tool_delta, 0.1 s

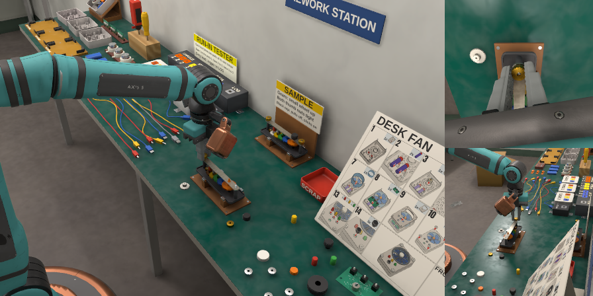R -54 756 985, 0 100 0, 68 1 73, 16. Camera 1639, 0 60 80, 100 0 0

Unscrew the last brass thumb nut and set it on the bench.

R500500499500500428484
